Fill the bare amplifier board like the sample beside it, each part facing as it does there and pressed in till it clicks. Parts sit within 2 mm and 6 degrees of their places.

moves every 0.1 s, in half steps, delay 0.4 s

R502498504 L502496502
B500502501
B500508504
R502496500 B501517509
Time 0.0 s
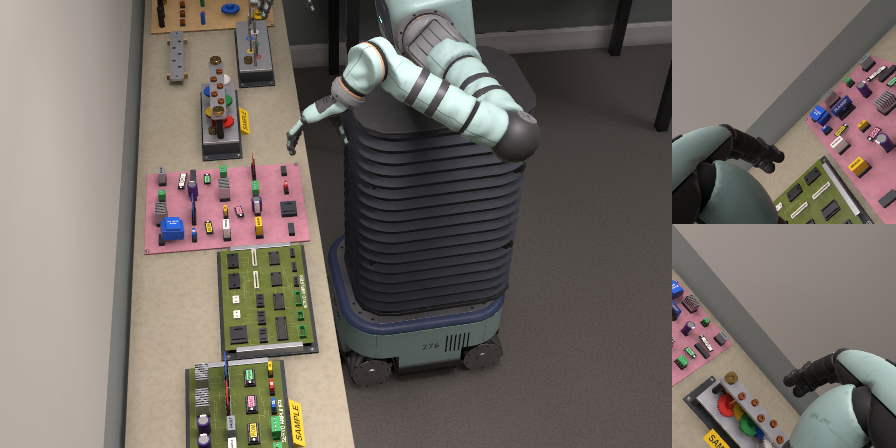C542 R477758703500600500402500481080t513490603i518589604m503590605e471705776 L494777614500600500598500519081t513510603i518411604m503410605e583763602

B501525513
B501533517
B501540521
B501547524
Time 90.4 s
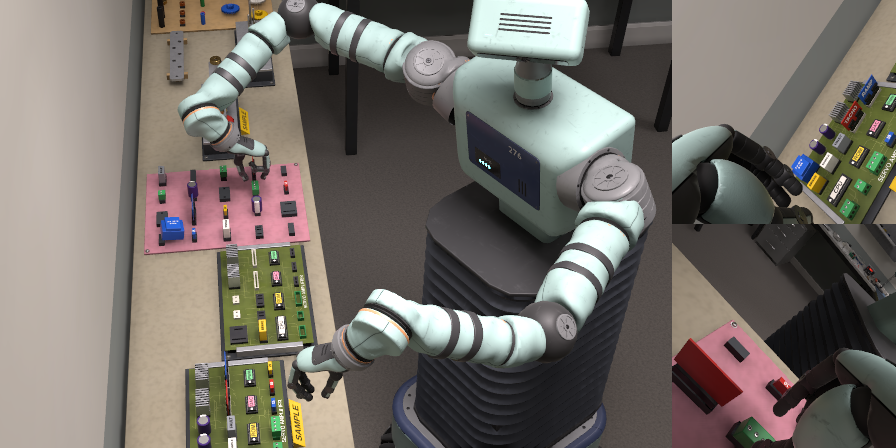C542 R459827651501600500599499513013t513521605i513558606m505536562e485752689 L497784474500600500599500487010t513472605i518449605m504449606e581770492

R506496494
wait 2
R502498500
hold
R502500500
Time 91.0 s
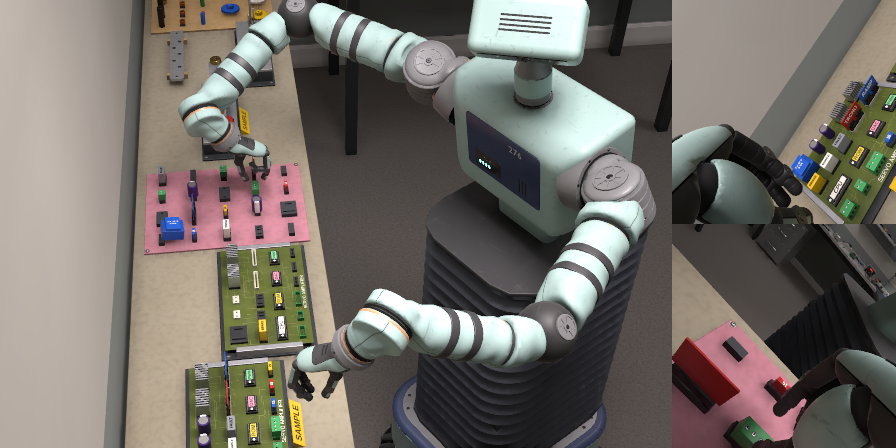C542 R459827650500600500599500513013t513521605i513558606m505536562e485752689 L497784474500600500599500487010t513472605i518449605m504449606e581770492

R502508500
R504518500
R504522500
R502520500t500502500i500499500
R502514500t500506499i500495499
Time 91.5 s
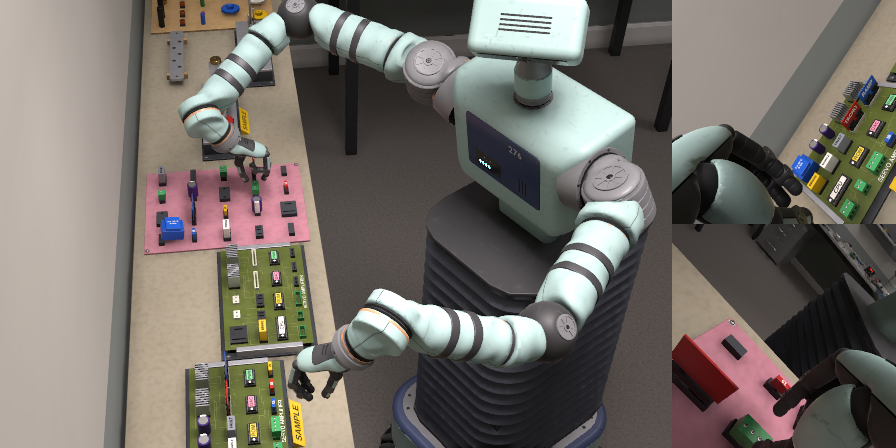C542 R459827650500600500599500513013t513521605i513558606m505536562e485752688 L497784474500600500599500487010t513472605i518449605m504449606e582770492

R504506502t500503500i500497500
Rt500506499i500494499
R502498500t500499500i499500500
Rt500499500
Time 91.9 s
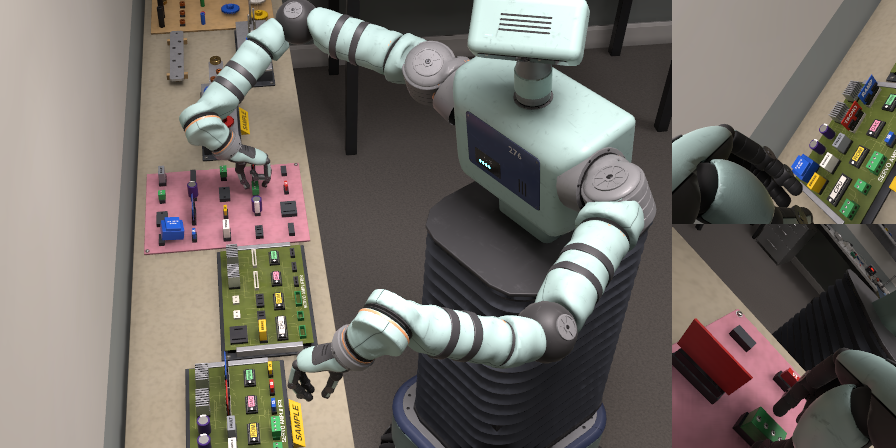C542 R459832650501600500599499513013t513521605i513558606m505536562e484755687 L497784474500600500599500487010t513472605i518449605m504449606e581770492

Ri500497500
hold
hold
Ri500496500
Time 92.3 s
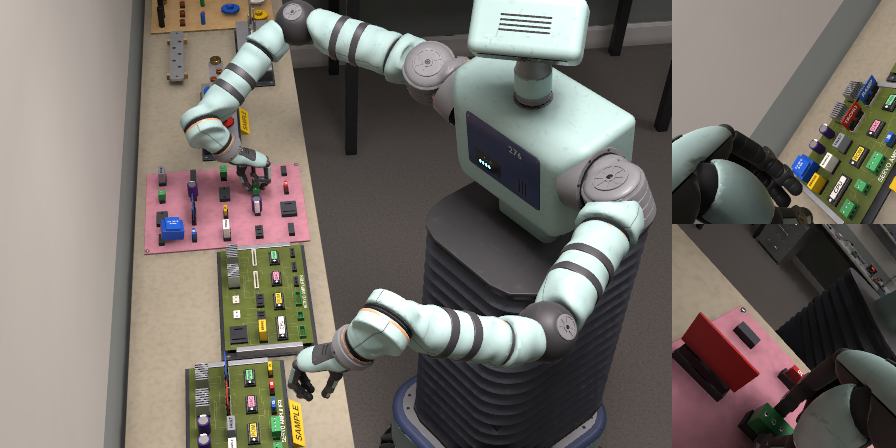C542 R460833650500600500599500513006t513526604i513553605m505536562e484755687 L497784474500600500599500487010t513472605i518449605m504449606e582770492

Rt500502500i500499500
Rt501508498i501494498m500500499
Rt501513496i502489495m500500497
Rt501515496i502487495
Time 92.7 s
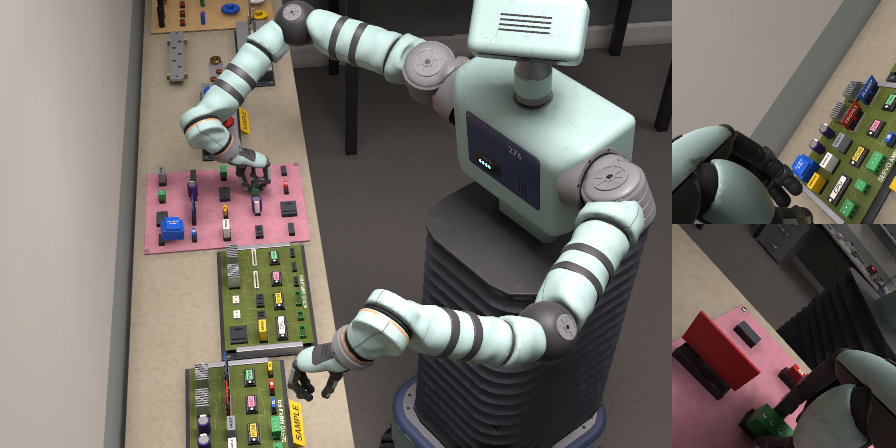C542 R459833650500600500599500513007t513524604i513551605m505536562e484755687 L497784474500600500599500487010t513472605i518449605m504449606e582770492

R504486500t501513496m500500497
R504472500t501513496m500500497
R507456485i502487495
R513442463m500500497
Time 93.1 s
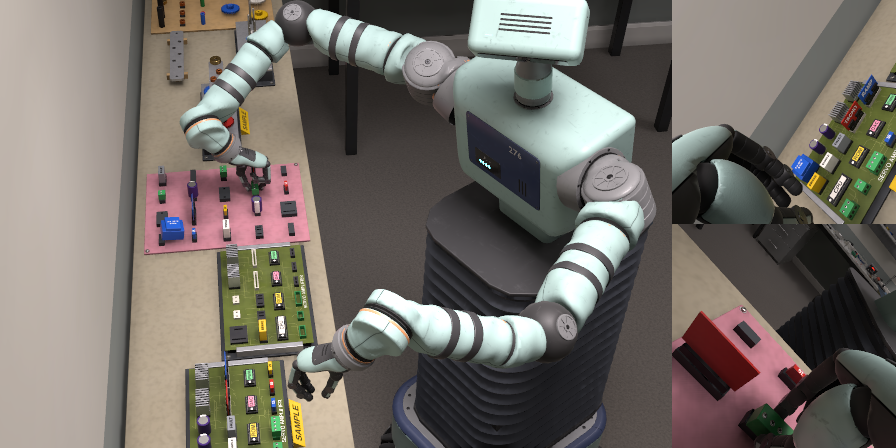C542 R459833650500600500599500513004t513526604i513549605m505536561e484755687 L497784474500600500599500487010t513472605i518449605m504449606e581770492

R522442438
R530454416
R535468403500500498500m500500498
R535478399
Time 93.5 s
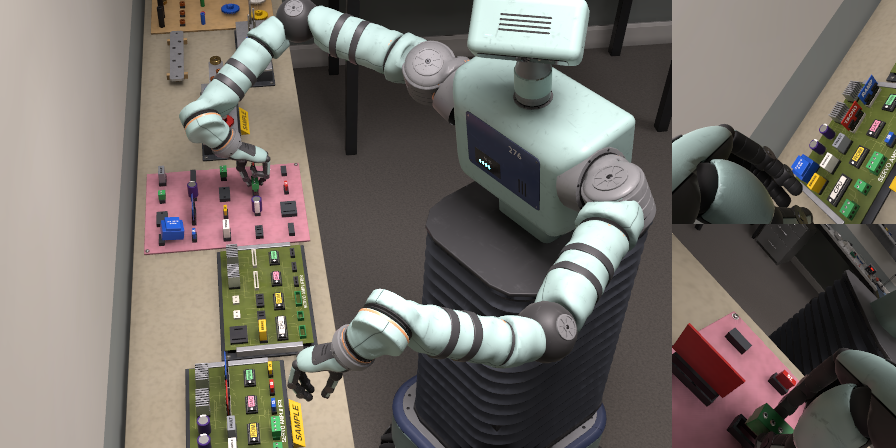C542 R460828649500600500599500513003t513527604i513549605m506537557e484753688 L497784474500600500599500487010t513472605i518449605m504449606e582770492

R535486397
R535490399498500498500m500501498
R535494399498500496500
R537498399
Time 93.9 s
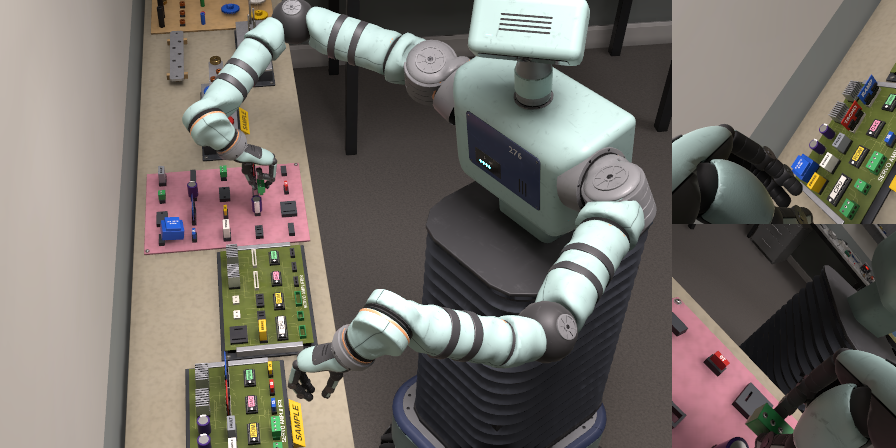C542 R464819634500600501599500513003t513527604i513549605m506537555e481752682 L497784474500600500599500487010t513472605i518449605m504449606e581770492

R535500397
R535502397500502498500
R535506399
R533510401
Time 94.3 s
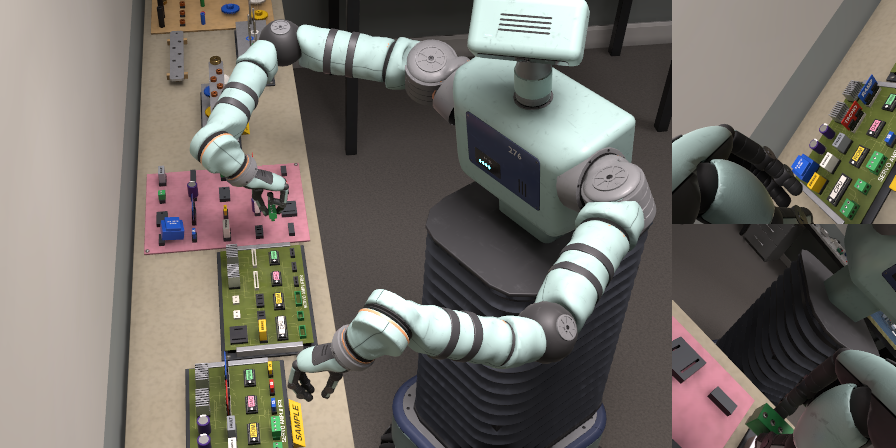C542 R472817609502600501599498513004t513527604i513549605m506538553e476757668 L497784474500600500599500487010t513472605i518449605m504449606e582770492

R530516414498500500500
R527524428
R518528449
R510530473498500500500
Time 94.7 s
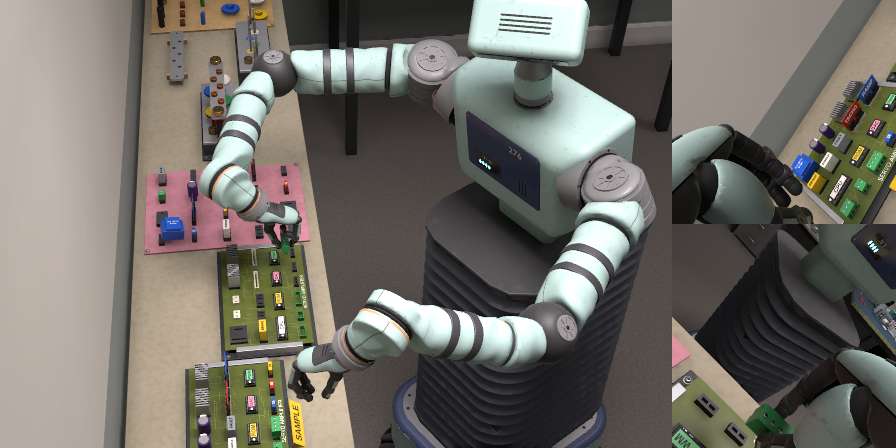C542 R479818589504600501599496513004t513527604i513549605m506538552e474762649 L497784474500600500599500487010t513472605i518449605m504449606e582770492

R503522490
R502508500
hold
hold
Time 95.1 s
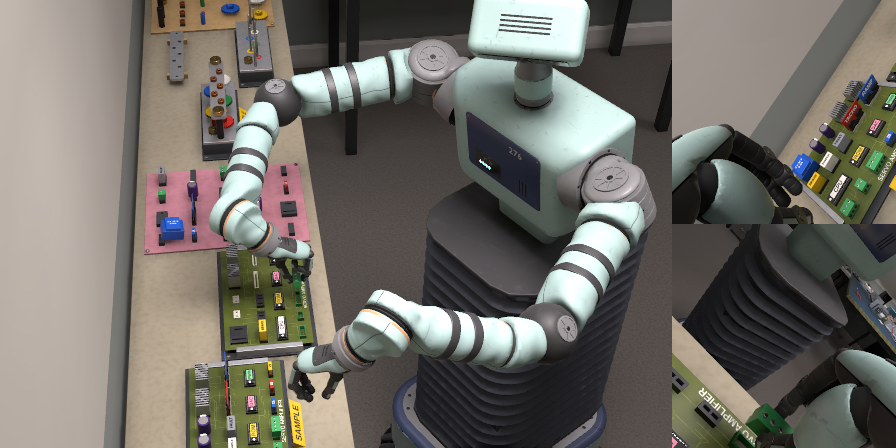C542 R485823570504600501599496513004t513527604i513549605m506538552e476767633 L497784474500600500599500487010t513472605i518449605m504449606e582770492

hold
hold
hold
R500498504
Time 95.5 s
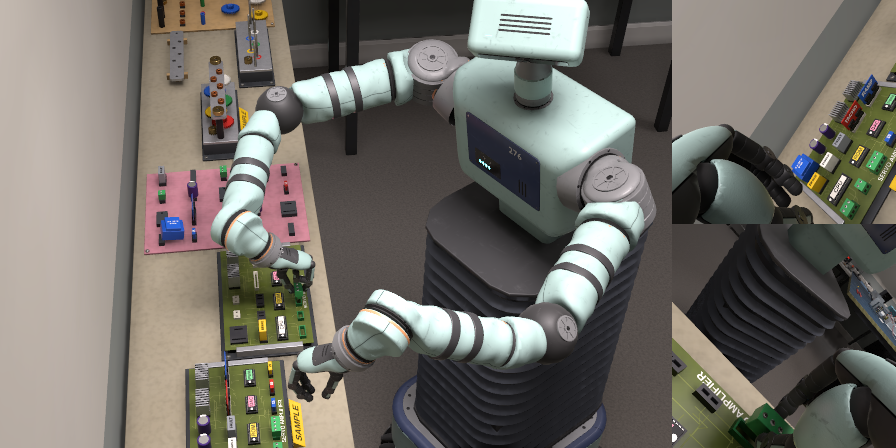C542 R485826568504600501599496513004t513527604i513549605m506538552e477769631 L497784474500600500599500487010t513472605i518449605m504449606e582770492

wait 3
R502502500502500502500
R504508500504500504500
R506510500
R504508502
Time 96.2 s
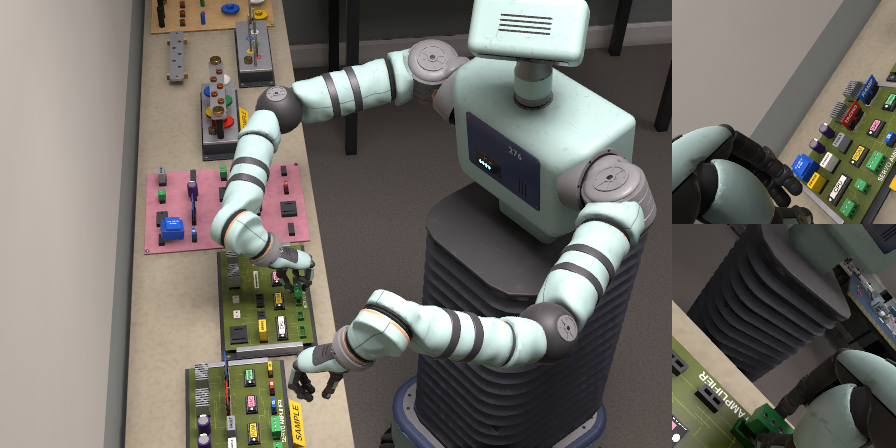C542 R485827568504600501599496513004t513527604i513549605m506538552e477769632 L497784474500600500599500487010t513472605i518449605m504449606e582770492

R502508502
R502508502
R502506502
hold
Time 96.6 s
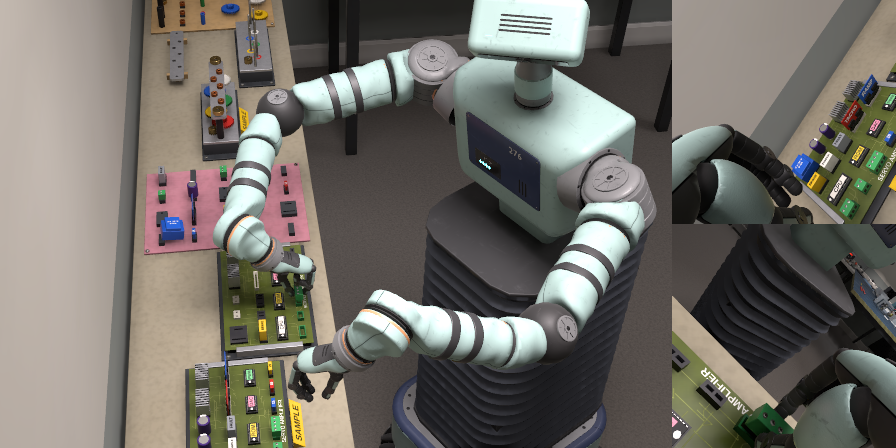C542 R486829568503600503599497513004t513527604i513549605m506538552e477770630 L497784474500600500599500487010t513472605i518449605m504449606e582770492

hold
Rt503522491i504479490m500500501
Rt505533482i507469481
Rt505534481i507468480
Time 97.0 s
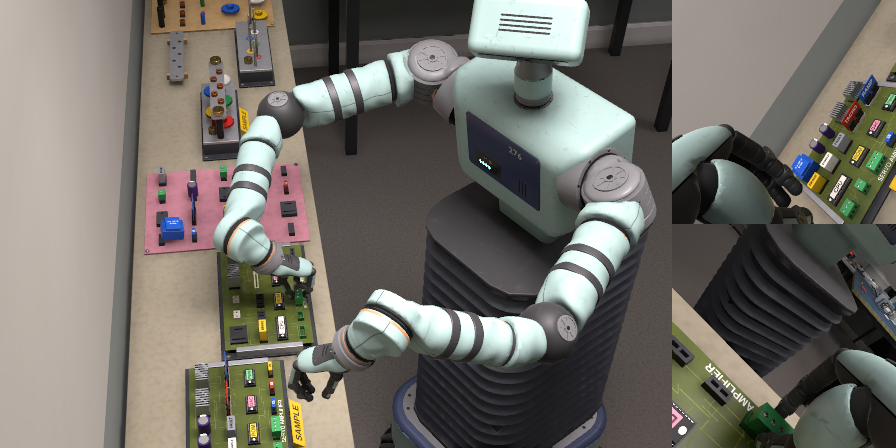C542 R486830568502600503599497513004t513527604i513549605m506538552e477771630 L497784474500600500599500487010t513472605i518449605m504449606e582770492

R502500502
R502508504
R504514504m500500499
R504520502
R502524502
R502524504
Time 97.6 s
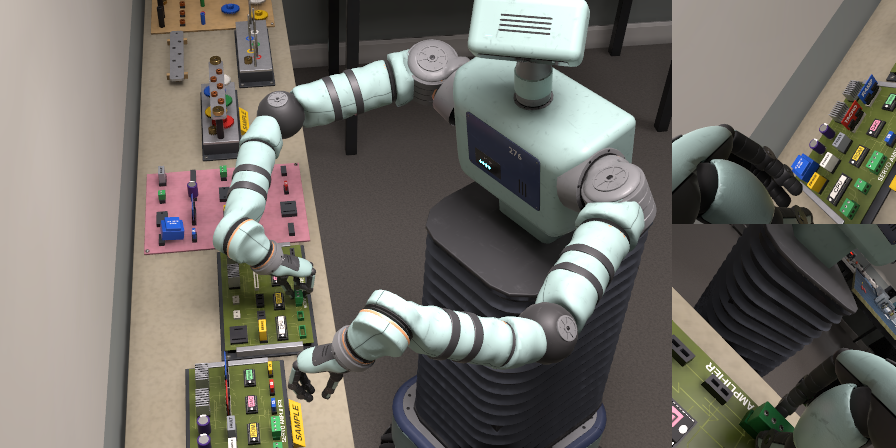C542 R485831568502600502599497513002t513529604i513549605m506538553e477771630 L497784474500600500599500487010t513472605i518449605m504449606e582770492

hold
R502522502
hold
R502520504
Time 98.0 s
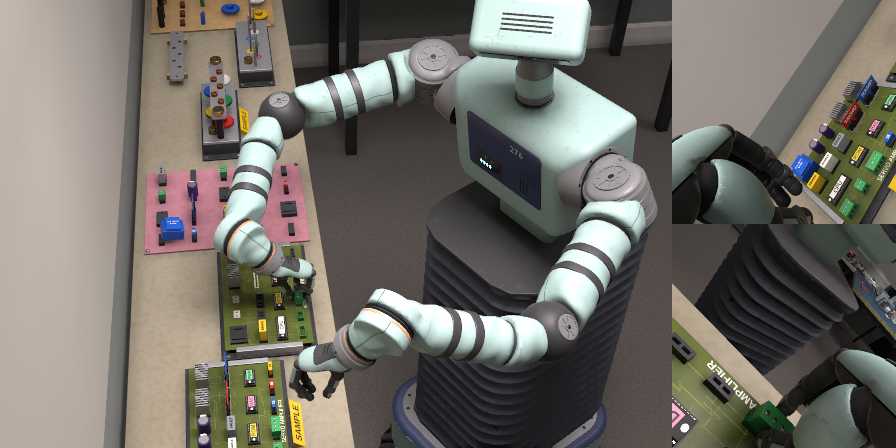C542 R485831568502600502599497513002t513528603i514548604m506538552e478772629 L497784474500600500599500487010t513472605i518449605m504449606e582770492

R502510504
R502500502t503527488i505475487
R502498502t501510497i502491497
Rt500499500i500500499
Rt500499500i500501500
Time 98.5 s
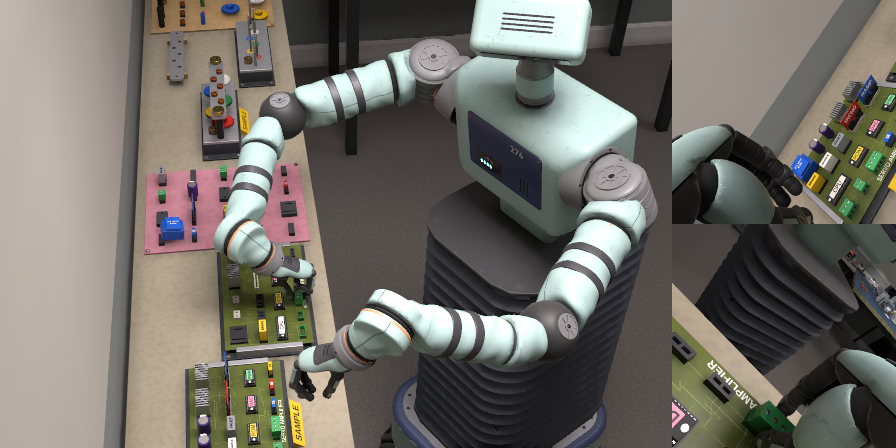C542 R486831568502600502599497513002t513528603i514548604m506538552e478772629 L497784474500600500599500487010t513472605i518449605m504449606e581770492

Rt500498500i500501500
Rt500498500i500501500
R502494502i500501500 L502498502
R502470502
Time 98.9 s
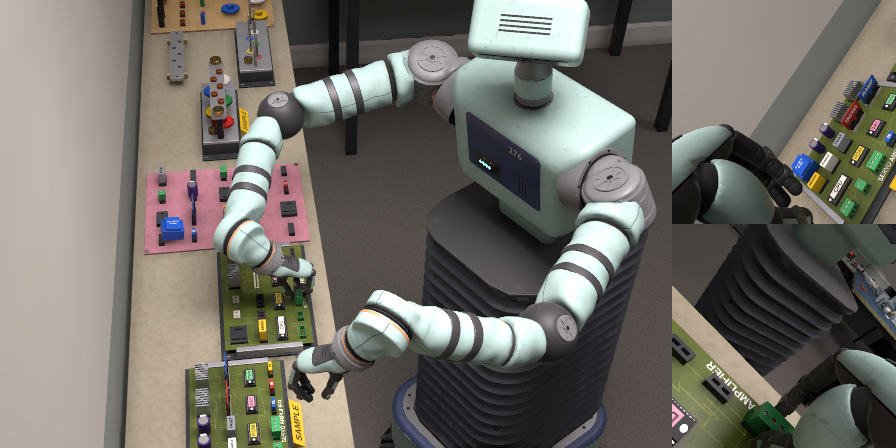C542 R485831568503600503599497513004t513527604i514550605m506538552e477771630 L497784474500600500599500487010t513472605i518449605m504449606e582770492

R502448502
R502460504m500500501
Ri499502500m500499504
Rt500499501i499503501m500498506
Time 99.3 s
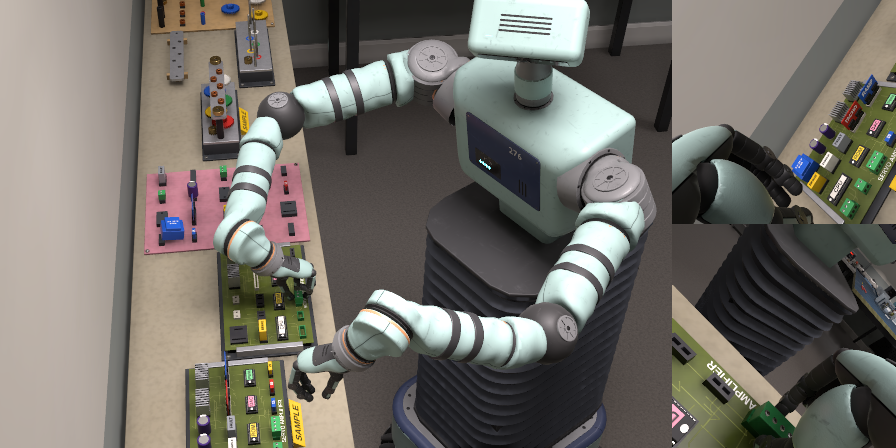C542 R486831568503600503599497513008t513524604i514551605m506538552e477771630 L497784474500600500599500487010t513472605i518449605m504449606e582770492

Rm500499507
Rm500500502
Rt500496501i500506501m499500503
Rt499487502i501516502m499502518
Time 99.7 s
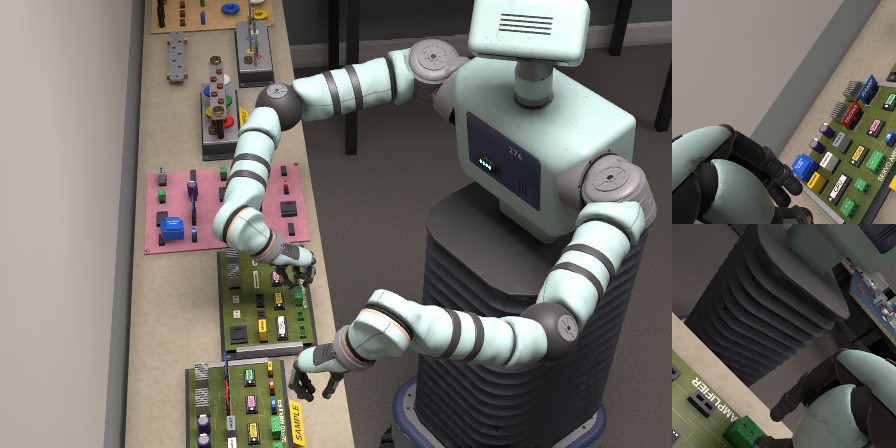C542 R486824568502600502599497513008t513524604i514552605m506538553e477767631 L497784474500600500599500487010t513472605i518449605m504449606e582770492

Rt500475500i503526500m498517538
Rt500472498i506527498m498544542
Rt500478497i505519497m501547527
Ri504509498m502535509
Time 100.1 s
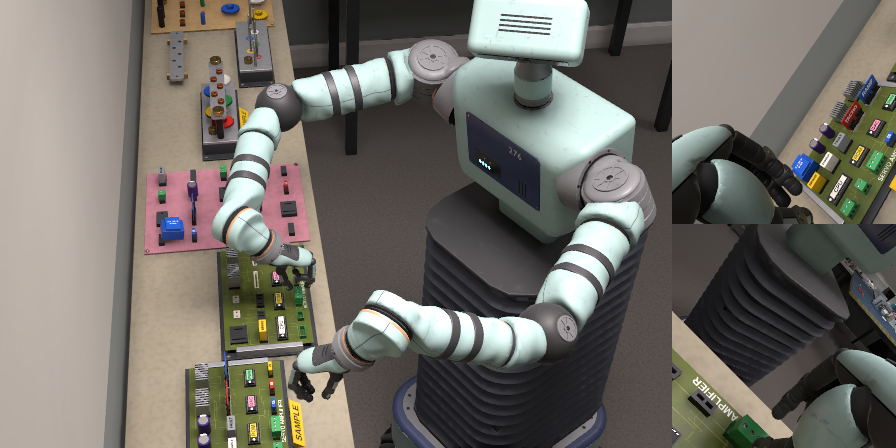C542 R485824568503600503599497513011t513522605i513556606m506536559e477767631 L497784474500600500599500487010t513472605i518449605m504449606e582770492

Rt500495499m502519500
hold
hold
R500496522t500503501i501497501m500497500
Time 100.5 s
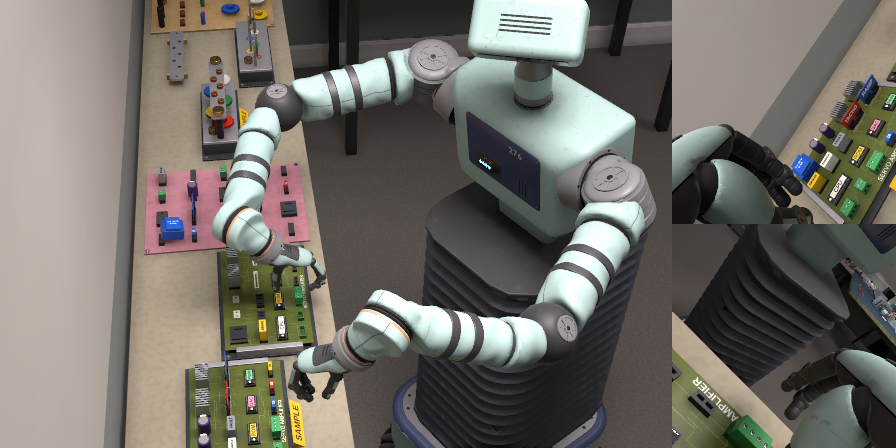C542 R485824568503600503599497513062t513498605i517584606m503562602e477767631 L497784474500600500599500487010t513472605i518449605m504449606e582770492

R497494544t500508501i501492501m500490500
R494492559t500511501i500488501m500488500
R493494567t500512500i500489500m500488500
R493496573500500502500t500511500i500490499m500488500
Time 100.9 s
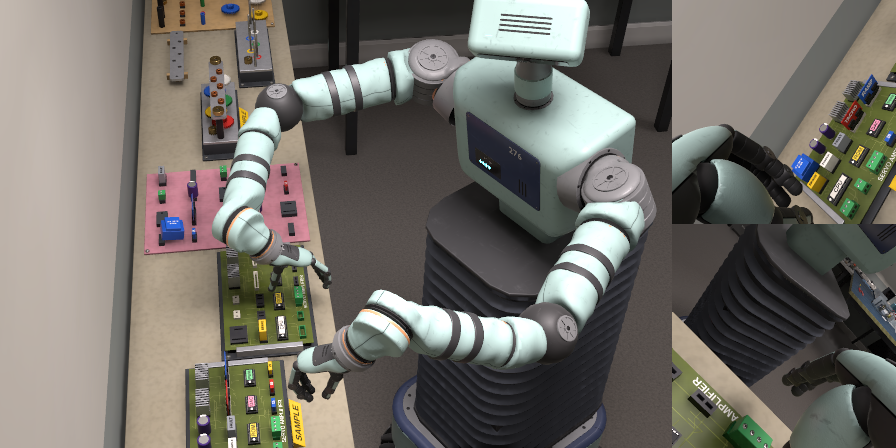C542 R486824568503600503599497513080t513489603i519589604m505589605e477767631 L497784474500600500599500487010t513472605i518449605m504449606e582770492

R493496575t500512500i500490500m500488500
R493496577500500500500t500514500i500489500m500488500
R493496577t500512500i500488500m500488500
R493498577t500511500i500488500m500488500
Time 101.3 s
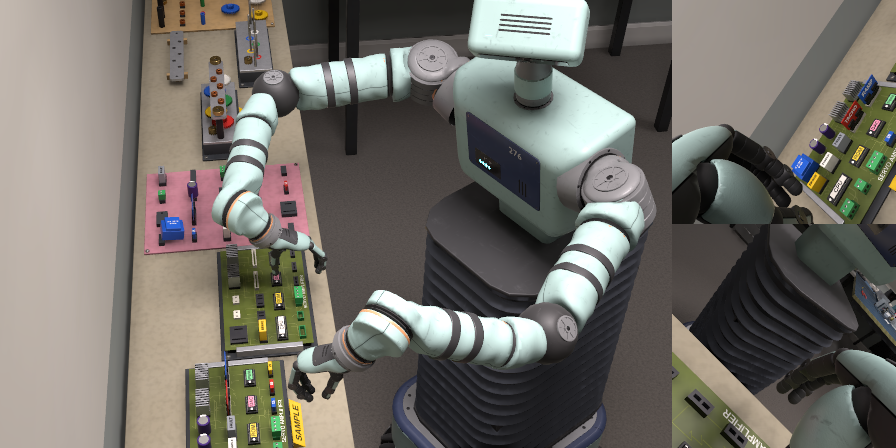C542 R484823580502600502599497513064t513500605i520577606m505577605e474766643 L497784474500600500599500487010t513472605i518449605m504449606e582770492

R493496577500500500500t500510500i500494500m500495500
R491496577t500503500i500494500m500495500
R491498577t500504500
R493498577t501507498i499494499m500495499
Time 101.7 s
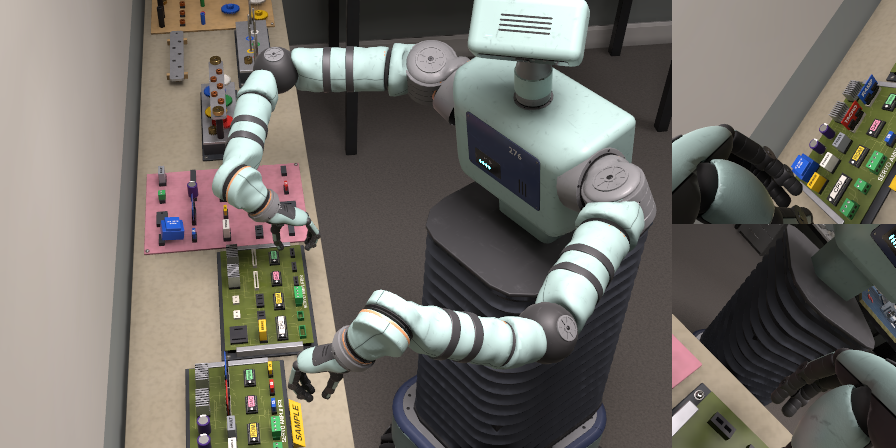C542 R482823594501600501599499513039t513513605i520565606m505564605e474763659 L497784474500600500599500487010t513472605i518449605m504449606e582770492

R493498577500500500500t500502500i500499500m500499500
R493500577
R493500575
R493500573500500502500
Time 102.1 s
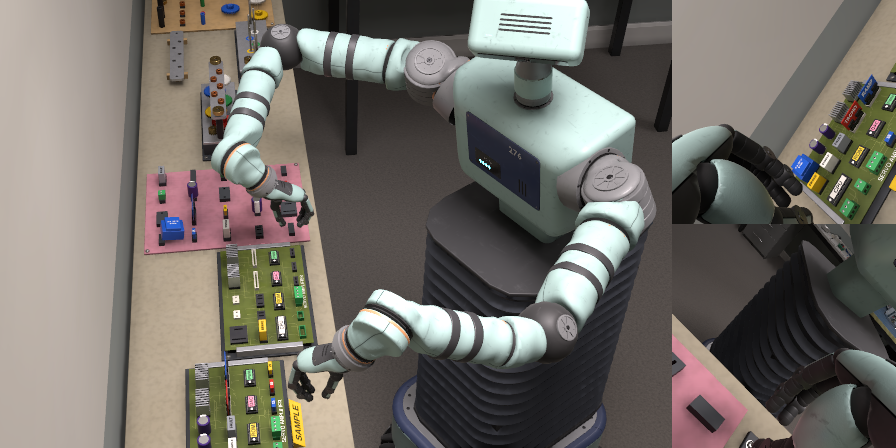C542 R480823613501600501599499513020t513522605i520555606m505555605e478759673 L497784474500600500599500487010t513472605i518449605m504449606e582770492

R493500571
R493502565
R494504559
R496504550
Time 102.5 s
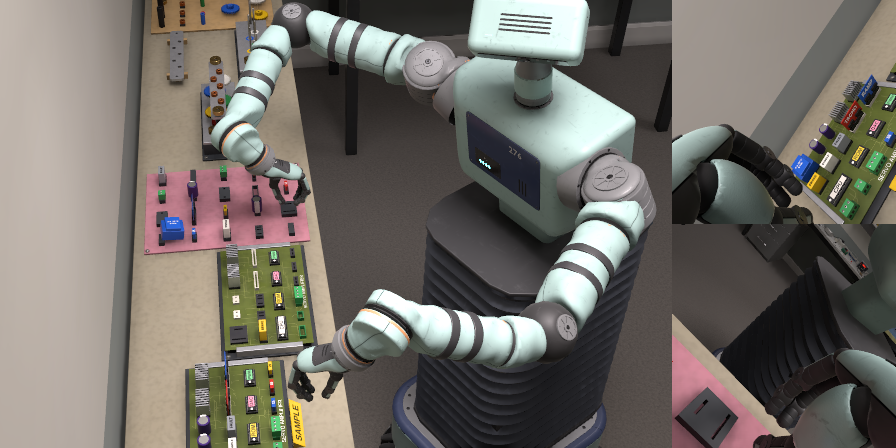C542 R478824630501600500599499512016t513525605i520553606m505553605e483754686 L497784474500600500599500487010t513472605i518449605m504449606e582770492

R497506542
R498508532
R502508522
R503504512
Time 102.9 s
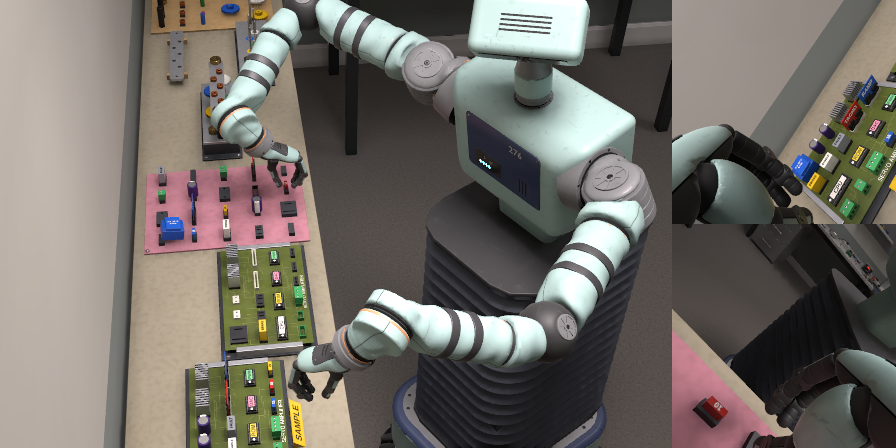C542 R477825645500600500599500513016t513524605i520554606m505554605e489750694 L497784474500600500599500487010t513472605i518449605m504449606e581770492

hold
hold
hold
hold
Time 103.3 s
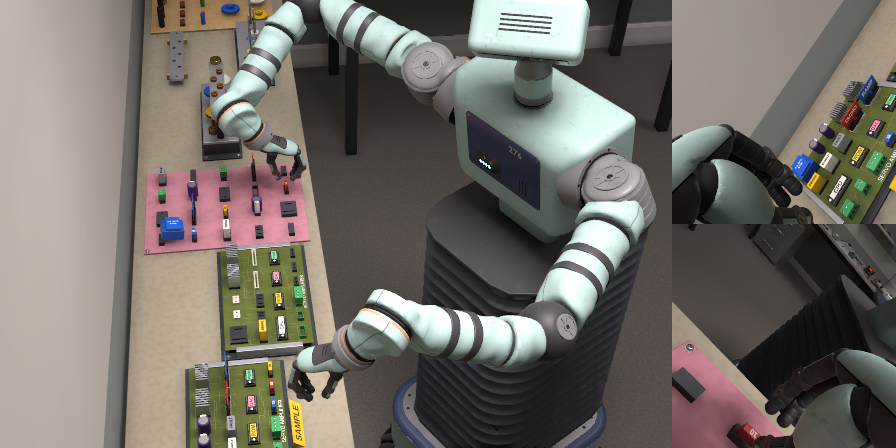C542 R476827652500600500599500512016t513524605i520554606m505554605e491749697 L497784474500600500599500487010t513472605i518449605m504449606e581770492

hold
R502496498
R504496496
R504498498
hold
R502496500498500500500
R502498500
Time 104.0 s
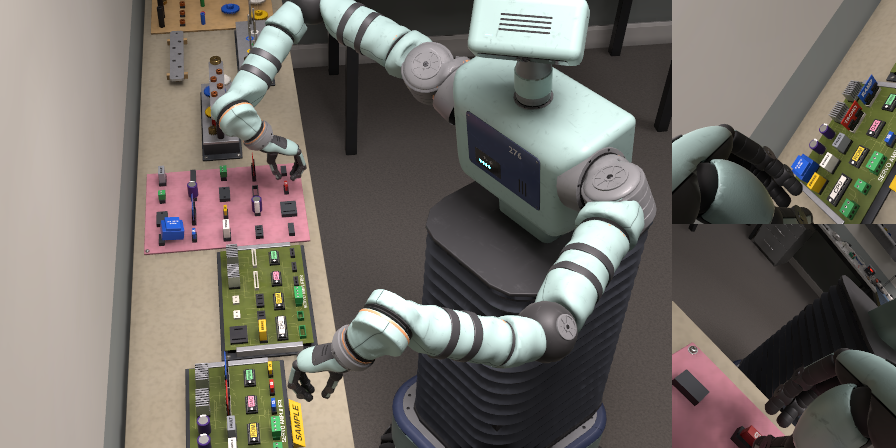C542 R476827653500600501599500513016t513524605i520554606m505554605e491749697 L497784474500600500599500487010t513472605i518449605m504449606e581770492

R502508500
R504516500
R504520500
R504520500
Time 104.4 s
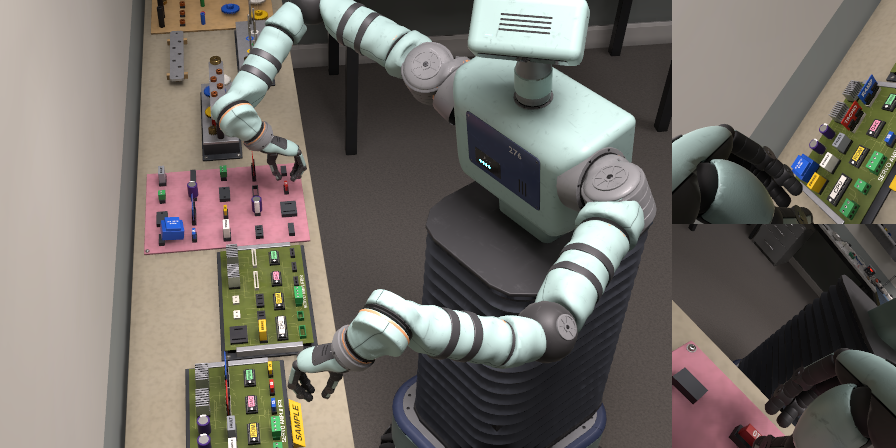C542 R476827652500600500599500513016t513524605i520554606m505554605e491749697 L497784474500600500599500487010t513472605i518449605m504449606e581770492

R502512500
R502506500
hold
hold
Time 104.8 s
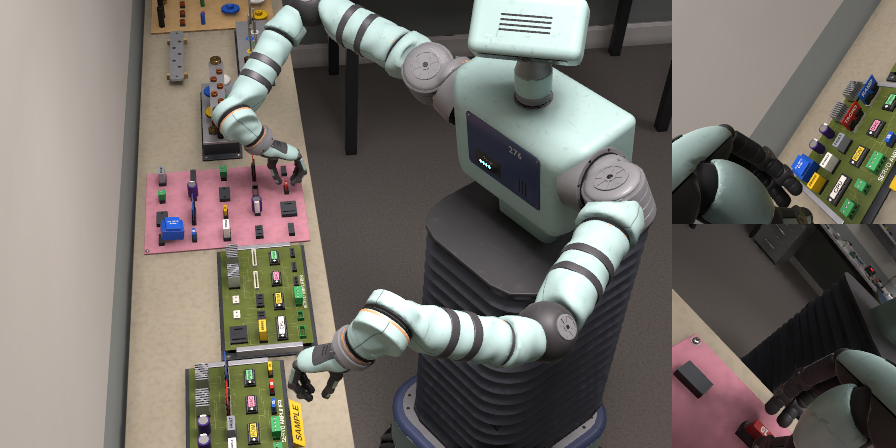C542 R476831652501600500599500513016t513524605i520554606m505554605e490751696 L497784474500600500599500487010t513472605i518449605m504449606e581770492

hold
Rt500505500i500494500m500495500
hold
Rt500506500i500494500m500495500
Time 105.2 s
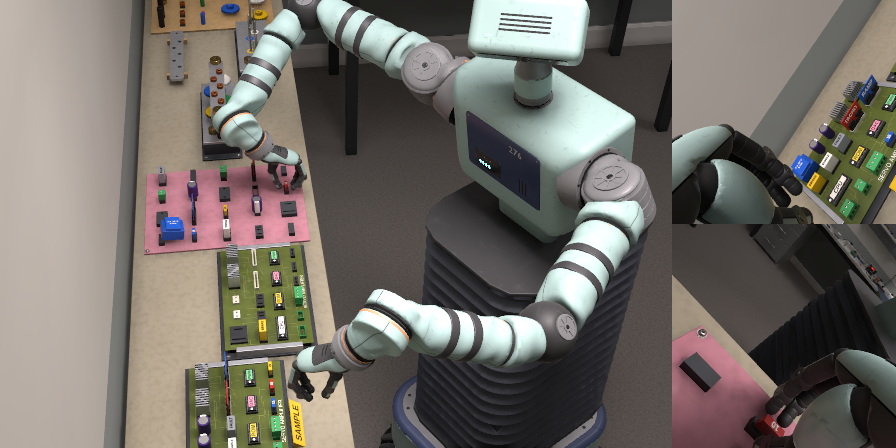C542 R476833652500600500599500513016t513524605i520554606m505554605e490752696 L497784474500600500599500487010t513472605i518449605m504449606e581770492

Rt500505500i500493500m500494500
Rt500505500i500494500m500495500
Rt500505500i500495499m500494500
Rt501506498i499496498m500498498
Rt501513495i498495497m499496497
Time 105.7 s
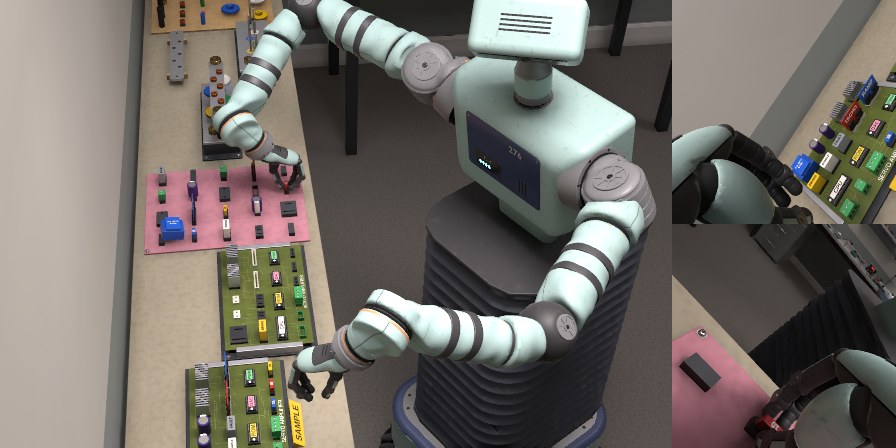C542 R476833652500600500599500513006t513530605i520548606m505548606e490752696 L497784474500600500599500487010t513472605i518449605m504449606e581770492

Rt502517493i498493497m499494496
hold
Ri498491497m500492496
hold
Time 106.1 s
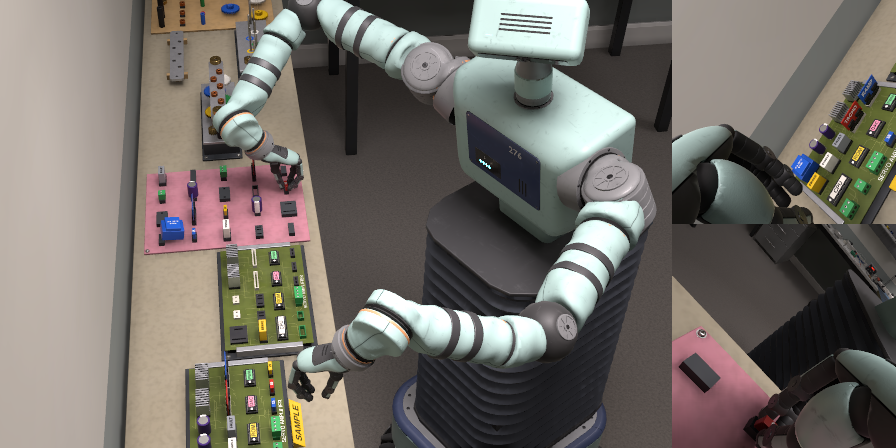C542 R476833652500600500599500513001t513531605i521544606m506545606e490752696 L497784474500600500599500487010t513472605i518449605m504449606e581770492

hold
R502484498
R504472494
R506466470
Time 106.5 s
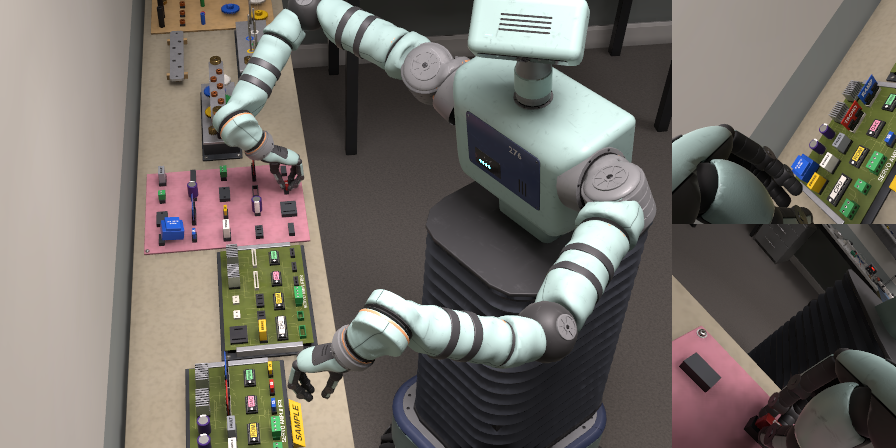C542 R476833652500600500599500513000t513533604i521544606m506546605e490752696 L497784474500600500599500487010t513472605i518449605m504449606e581770492

R508466441502500498500
R510474417
R511484405500500496500
R513490399500500496500e459526429
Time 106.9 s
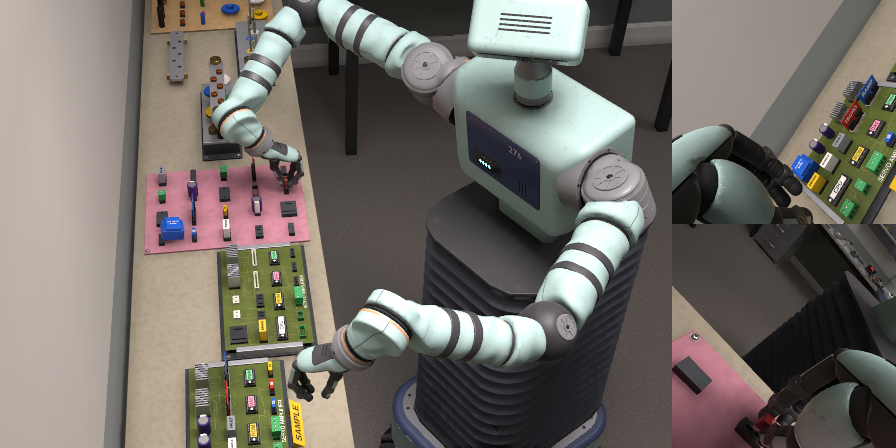C542 R476831651500600500599500513000t513532604i521544606m506546605e490751696 L497784474500600500599500487010t513472605i518449605m504449606e581770492

R515494399500500496500e463528426
R515494401500500496500
R513496403500500496500
R513498403498500496500
